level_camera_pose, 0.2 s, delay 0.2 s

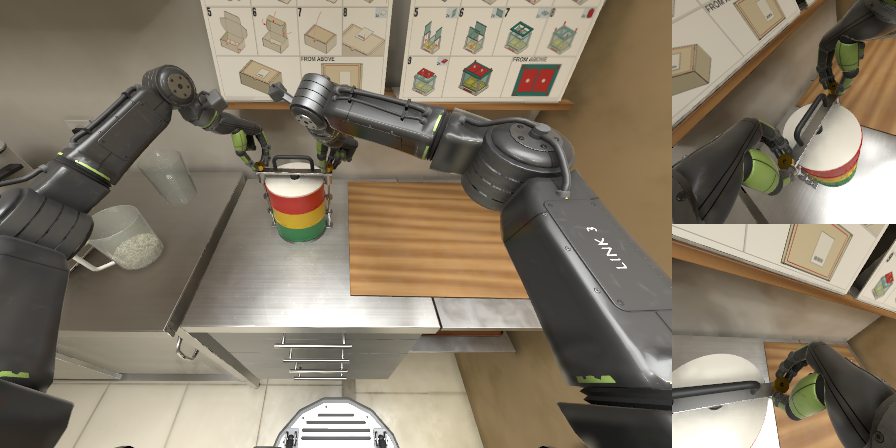R -19 323 517, -17 98 11, 57 0 82, 17, tips 15 31 124, 24 64 125, 6 63 125, -10 43 56, -22 42 51. L -197 321 522, 16 98 -11, -55 -1 -83, 15, tips 17 -33 124, 23 -62 125, 5 -65 124, -10 -40 59, -21 -39 53. Base. Head 0 46. Camera 548, 0 72 69, 100 0 0
R495581379483598511557500582017t500500500i500500500m500500500r500500500l500500500 L451580381516598489445499417015t500500500i500500500m500500500r500500500l500500500 B500500500 E500500

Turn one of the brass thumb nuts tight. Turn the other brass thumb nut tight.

R495581380487598514573500568002t503518494i498491497m500492497 L451580381514598486428501430001t499483493i499510497m500509496r500499498l500500499
